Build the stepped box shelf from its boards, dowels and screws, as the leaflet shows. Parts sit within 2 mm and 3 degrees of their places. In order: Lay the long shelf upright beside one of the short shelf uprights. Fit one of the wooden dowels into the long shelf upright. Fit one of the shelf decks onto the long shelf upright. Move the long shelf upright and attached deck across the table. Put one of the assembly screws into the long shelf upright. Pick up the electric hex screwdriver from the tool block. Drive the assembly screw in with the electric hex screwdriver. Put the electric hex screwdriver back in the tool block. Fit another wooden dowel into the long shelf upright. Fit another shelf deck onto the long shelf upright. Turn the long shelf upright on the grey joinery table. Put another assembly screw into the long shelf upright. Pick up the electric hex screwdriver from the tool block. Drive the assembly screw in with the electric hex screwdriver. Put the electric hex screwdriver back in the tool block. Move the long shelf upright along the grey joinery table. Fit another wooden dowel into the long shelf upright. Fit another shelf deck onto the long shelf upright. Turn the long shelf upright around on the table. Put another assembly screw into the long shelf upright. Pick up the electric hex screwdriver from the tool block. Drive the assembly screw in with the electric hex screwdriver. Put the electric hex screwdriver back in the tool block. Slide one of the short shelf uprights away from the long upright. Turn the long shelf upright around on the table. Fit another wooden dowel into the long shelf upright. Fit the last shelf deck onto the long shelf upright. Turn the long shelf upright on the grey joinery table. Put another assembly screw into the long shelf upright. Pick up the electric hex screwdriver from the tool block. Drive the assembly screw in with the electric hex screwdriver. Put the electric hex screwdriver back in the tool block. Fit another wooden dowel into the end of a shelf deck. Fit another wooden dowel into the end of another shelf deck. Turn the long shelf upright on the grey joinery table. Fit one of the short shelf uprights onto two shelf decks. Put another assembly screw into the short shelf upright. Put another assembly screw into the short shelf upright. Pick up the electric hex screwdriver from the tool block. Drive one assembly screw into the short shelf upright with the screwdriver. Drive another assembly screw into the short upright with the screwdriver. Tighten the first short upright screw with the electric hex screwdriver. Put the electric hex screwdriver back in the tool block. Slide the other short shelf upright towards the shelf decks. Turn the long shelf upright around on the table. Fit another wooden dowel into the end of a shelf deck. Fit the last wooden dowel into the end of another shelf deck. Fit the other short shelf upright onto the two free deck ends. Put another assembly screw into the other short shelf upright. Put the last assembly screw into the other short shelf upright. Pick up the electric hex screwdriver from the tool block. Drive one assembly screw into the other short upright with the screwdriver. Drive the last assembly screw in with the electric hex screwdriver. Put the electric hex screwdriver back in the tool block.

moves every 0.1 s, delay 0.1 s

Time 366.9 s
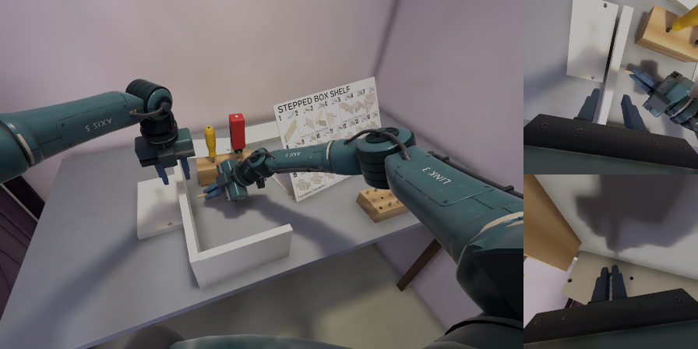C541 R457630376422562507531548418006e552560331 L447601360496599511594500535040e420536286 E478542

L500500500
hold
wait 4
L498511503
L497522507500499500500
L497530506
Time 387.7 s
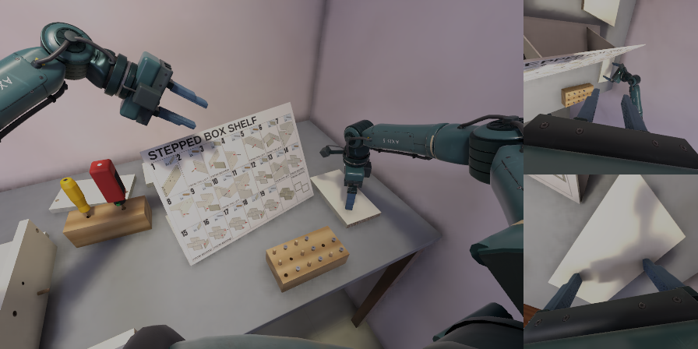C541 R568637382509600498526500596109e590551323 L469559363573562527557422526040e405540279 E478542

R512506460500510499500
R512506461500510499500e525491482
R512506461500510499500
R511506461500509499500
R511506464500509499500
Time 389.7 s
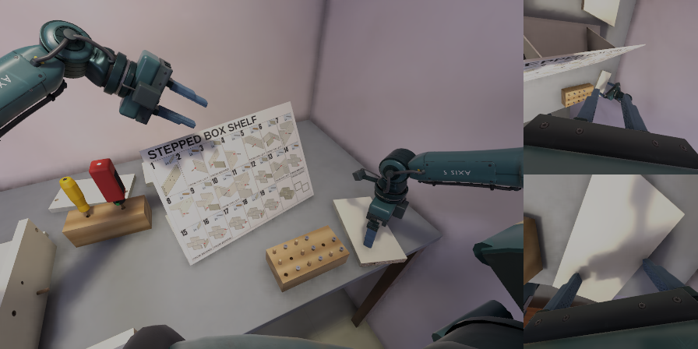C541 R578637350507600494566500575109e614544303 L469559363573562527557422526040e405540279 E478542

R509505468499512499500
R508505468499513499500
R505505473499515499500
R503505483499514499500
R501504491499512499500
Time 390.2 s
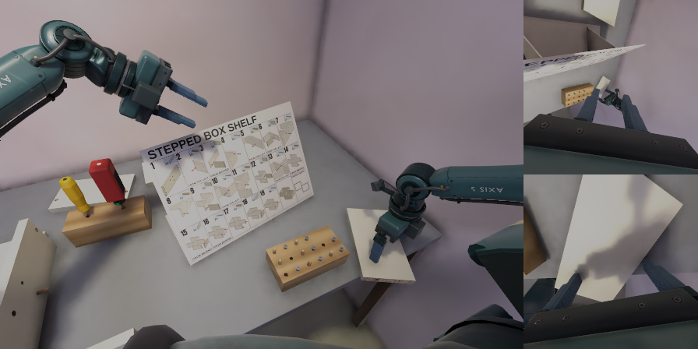C541 R581637338505600493581500558109e620542294 L469559363573562527557422526040e405540279 E478542

R500496496499508499500
R500487498499504499500
R499479500
R499475500
R500468501
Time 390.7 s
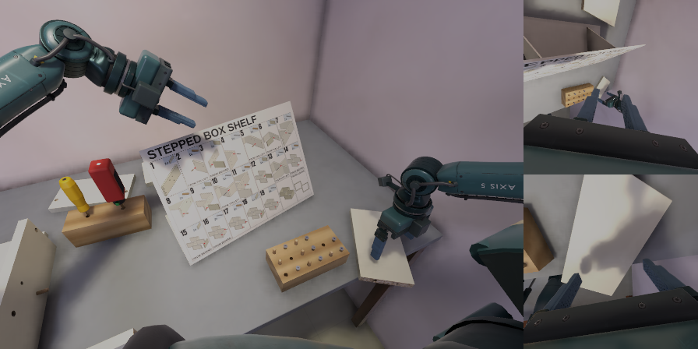C541 R581631335505599491588500548110e622540291 L468559363573562527557422526040e405540279 E478542

R499461502
R498456503
R498457503
R499464502
R499474501
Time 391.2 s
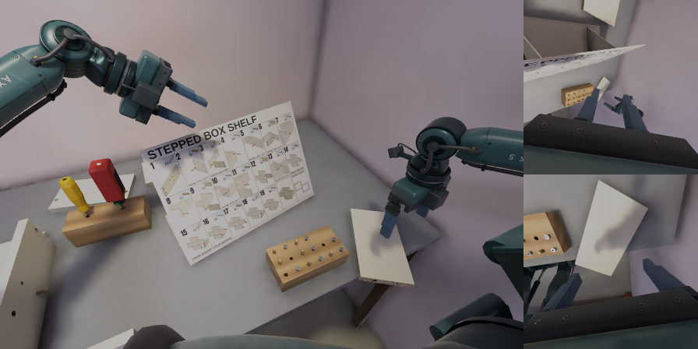C541 R580609336505600491588500548110e624538285 L469559363573562527557422526040e405540279 E478542

R499487501
hold
hold
hold
hold
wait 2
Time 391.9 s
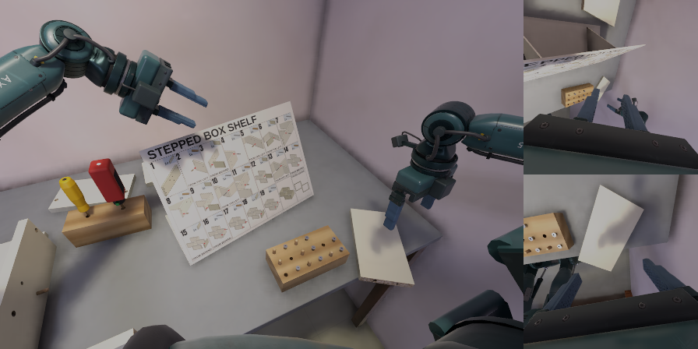C541 R580604336505599491588500548110e625538284 L469559363573562527557422526040e405540279 E478542

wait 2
R486495502500497502500
R469489505499495505500
R454486507499493507500
R446486509499491508500
R442487509498490509500e480499537
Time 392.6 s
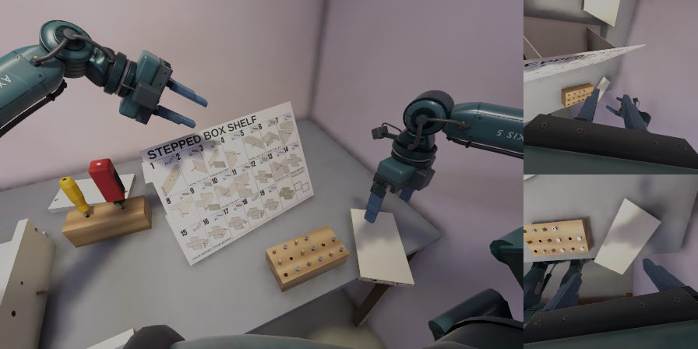C541 R565600339498600490583507555110e622538290 L468559363573562527557422526040e405540279 E478542

R441488509498490509500e476496537 Le499498500
R440491509499490509500e474497538
R440494509499490509500e470500535
R441497508498490509500e468502533
R443499508498490509500e467503530
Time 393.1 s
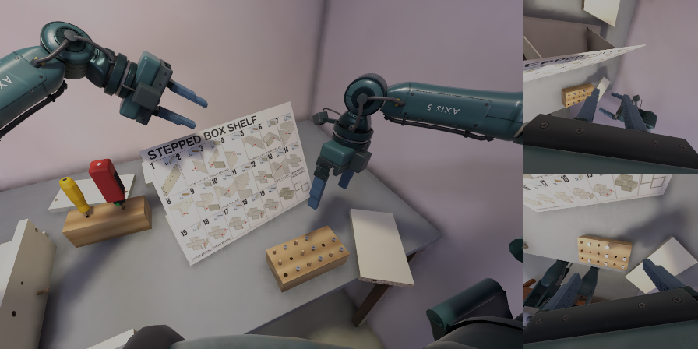C541 R536595343486598486570520568110e608538310 L468559363573562527557422526040e404540279 E478542

R453501507499492508500e472503523
R466501505500495506500
R483501502500497503500
hold
R500500500
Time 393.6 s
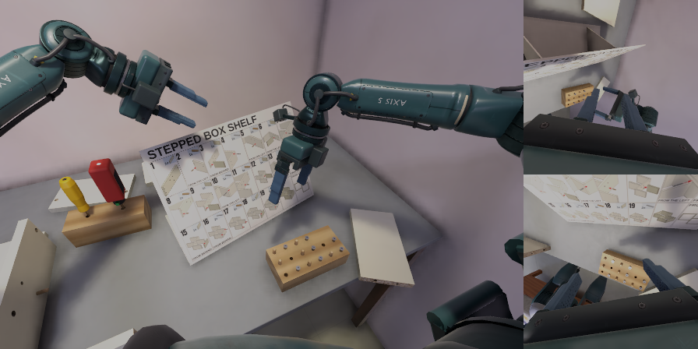C541 R514595345477595481558529576110e594539322 L468559363573562527557422526040e405539279 E478542

hold
hold
B494501500
B484502500
B472504500
B461505500
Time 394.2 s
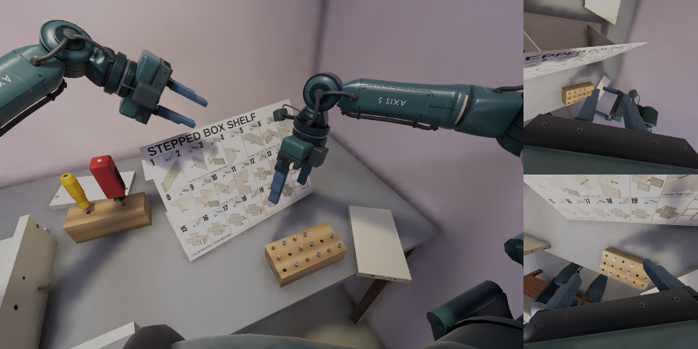C541 R514595345477595481558529576110e595539321 L469559363573562527557422526040e405539278 E478542

B451506501
B444507501
B439508501
B436508500
B435508500
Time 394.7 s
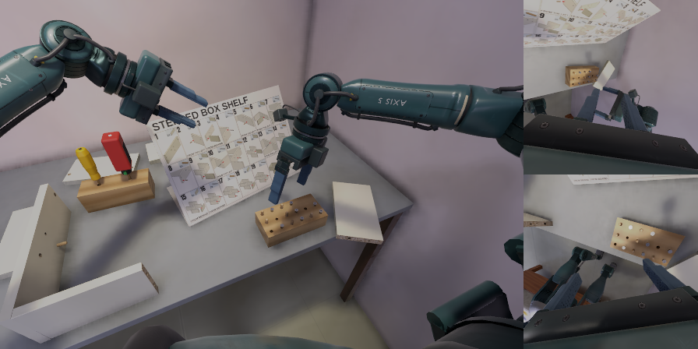C541 R514595345477595481558529576110e593539325 L469559363573562527557422526040e404539282 E478542

B436508500
B439508501
B445507501
B452506501
B461505500
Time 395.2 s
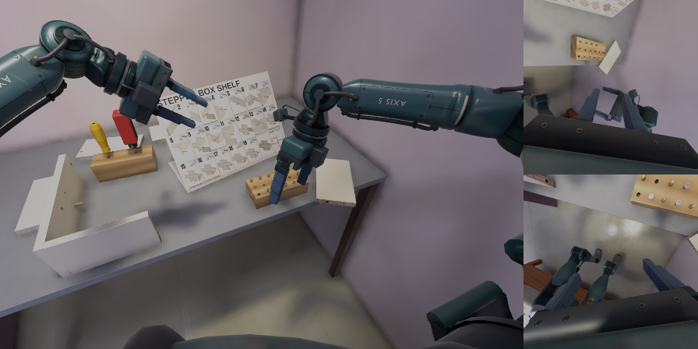C541 R514594345477595481558529576110e594539324 L468559363573562527557422526040e404540282 E478542

B471504500
B482502500
hold
hold
hold
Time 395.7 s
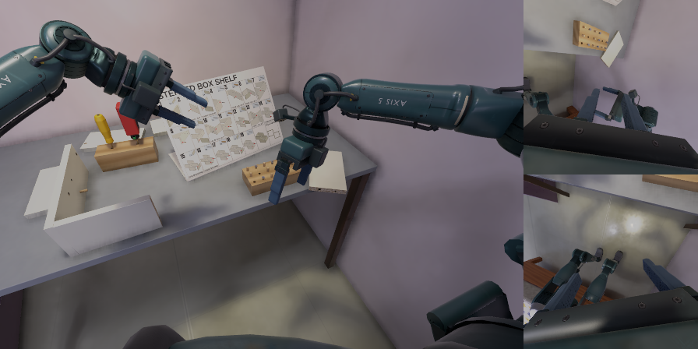C541 R514594345477595481558529576110e594539322 L468559363573562528557422526040e404540279 E478542

hold
hold
hold
hold
R500498495493502504460
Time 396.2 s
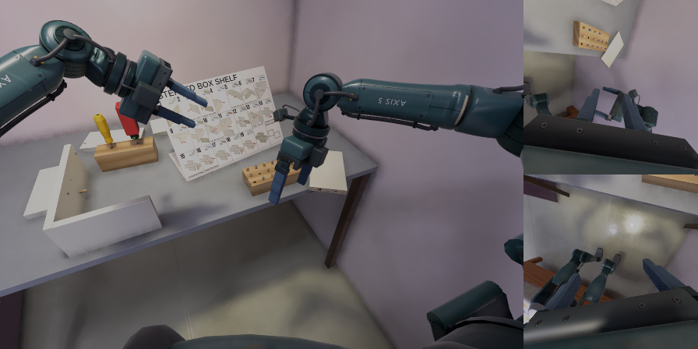C541 R514595345477595481558529576110e594539322 L468559363573562527557422526040e404539279 E478542

R501496489484505508460
R502494486478508511460
R502492485474509513460
R502491486471510514460
R502490488471511513466
